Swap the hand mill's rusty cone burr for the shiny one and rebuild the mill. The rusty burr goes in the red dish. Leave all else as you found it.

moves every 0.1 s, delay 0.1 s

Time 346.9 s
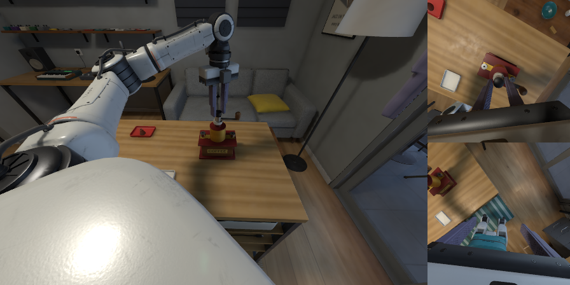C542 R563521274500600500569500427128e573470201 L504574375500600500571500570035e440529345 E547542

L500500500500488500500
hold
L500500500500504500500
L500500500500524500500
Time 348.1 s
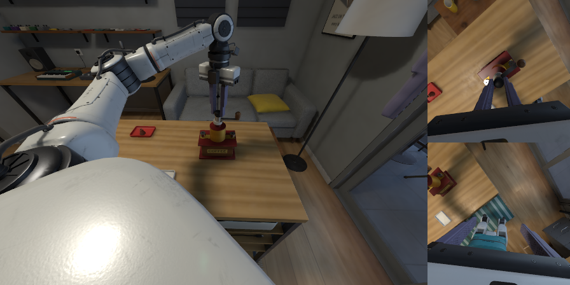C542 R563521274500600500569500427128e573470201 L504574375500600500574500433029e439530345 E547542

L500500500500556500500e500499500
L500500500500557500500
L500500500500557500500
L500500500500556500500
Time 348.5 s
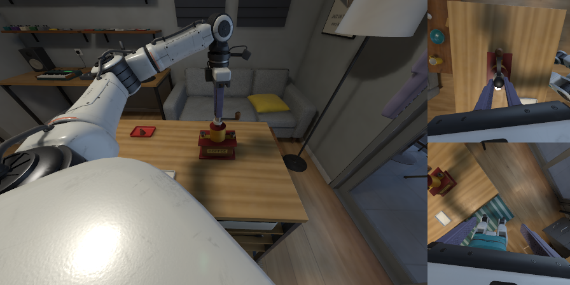C542 R563521274500600500569500427128e573470201 L504574375500600500498500400029e439530345 E547542

L500500500500556500500e501497500
L500500500500556500500
L500500500500552500500
L500500500500533500500
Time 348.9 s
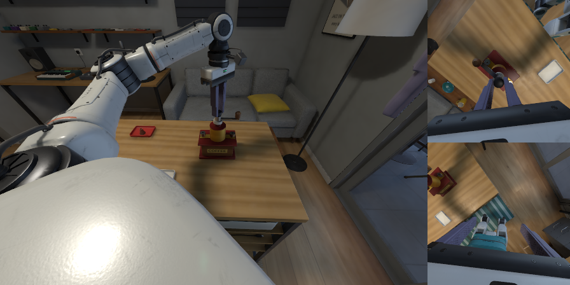C542 R563520274500600500569500427128e572470201 L504574375500600500425500434029e440530345 E547542

L500500500500512500500
hold
hold
L500500500500509500500
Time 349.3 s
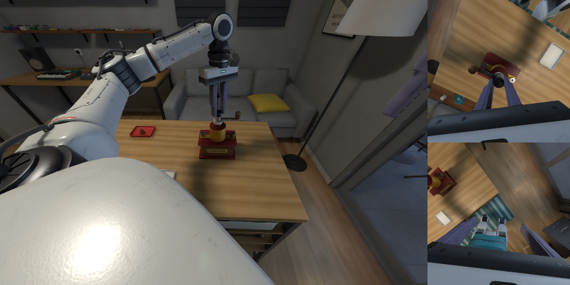C542 R563520274500600500569500427128e572470201 L504574375500600500419500442029e440530345 E547542

L500500500500519500500
L500500500500523500500
L500500500500523500500
L500500500500523500500
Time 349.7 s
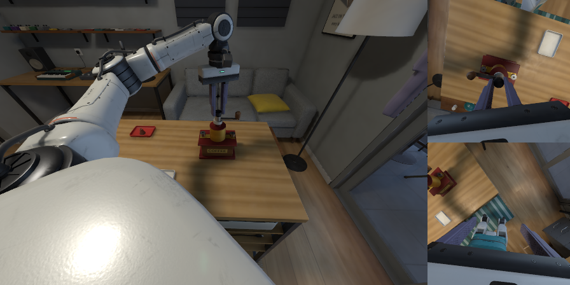C542 R563520274500600500569500427128e572470201 L504574375500600500405500470029e440530345 E547542

L500500500500522500500
L500500500500497500500
hold
hold
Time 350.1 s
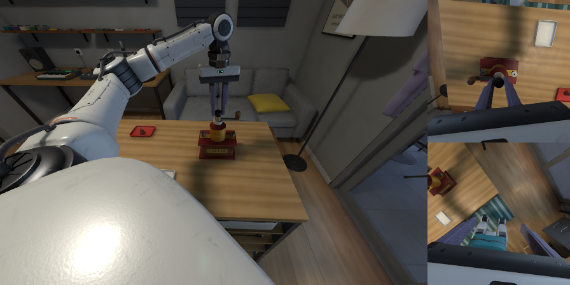C542 R563520274500600500569500427128e572470201 L504574375500600500403500476029e440531345 E547542

hold
hold
L500500500500506500500
L500500500500515500500
L500500500500524500500
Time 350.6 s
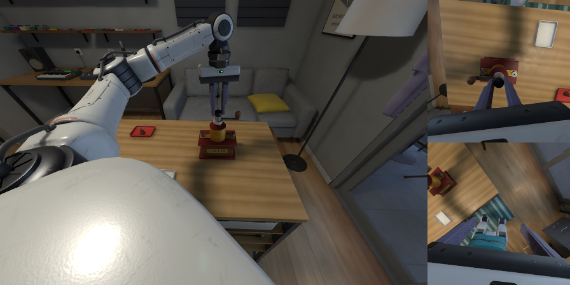C542 R563520274500600500569500427128e572470201 L504574375500600500401500486029e440531345 E547542

L500500500500529500500
L500500500500526500500
L500500500501520500515
L500500499501511500500
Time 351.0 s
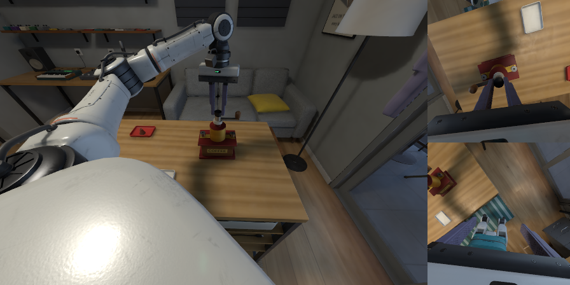C542 R563520274500600500569500427128e572470201 L504574376500600500402500520029e440531345 E547542

L500500499500505500500
hold
hold
hold
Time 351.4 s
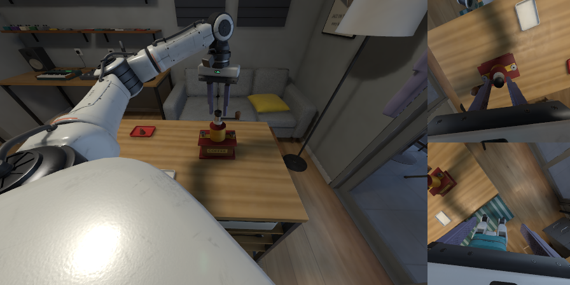C542 R563520274500600500569500427128e572470201 L504574375500600500403500524044e440531345 E547542

hold
hold
L500488500
L498475498500500500519e502488499
L493468484e493480496
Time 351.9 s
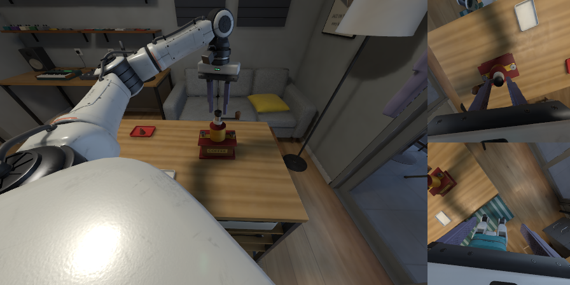C542 R563520274500600500569500427128e572470201 L504569375500600500403500524044e441529345 E547542

L485469467500500500540e482480493
L479477456500500500540e473490491
L477487452499500500540e472498491
L482494460499500501537e477499492
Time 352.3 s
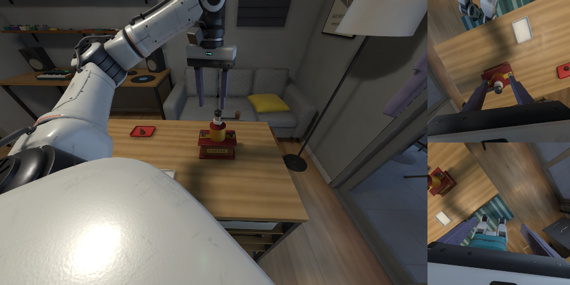C542 R563520274500600500569500427128e572470201 L496558358501600501403500524084e430524341 E547542

L488497473e485497494
L494499486e492500497
hold
L500500500499500500500
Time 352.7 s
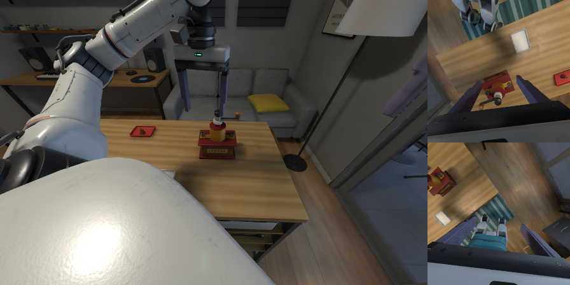C542 R563520274500600500569500427128e572470201 L493557350500600500403500524100e426523340 E547542

hold
hold
hold
hold
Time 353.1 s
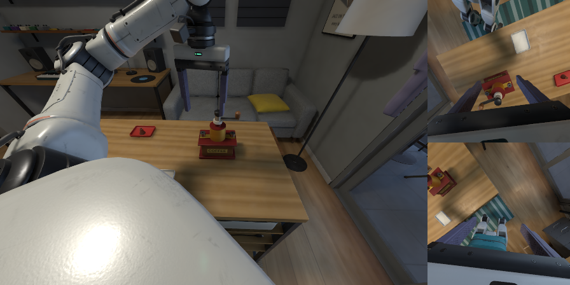C542 R563520274500600500569500427128e572470201 L493557350500600500403500524100e427523340 E547542

hold
hold
hold
hold
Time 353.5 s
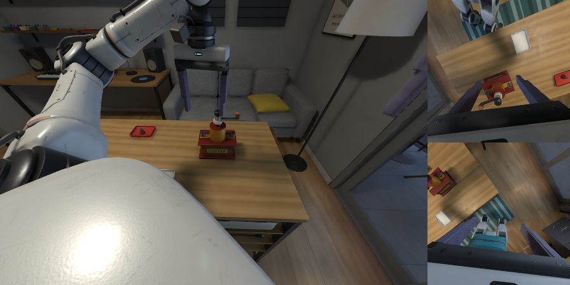C542 R563520274500600500569500427128e572470201 L493557350500600500403500524100e427523340 E547542

hold
hold
hold
hold
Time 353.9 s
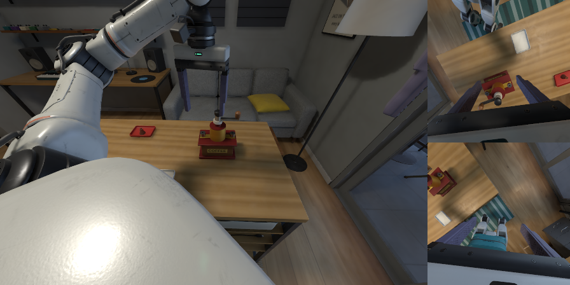C542 R563520274500600500569500427128e572470201 L493557350500600500403500524100e427523340 E547542

done
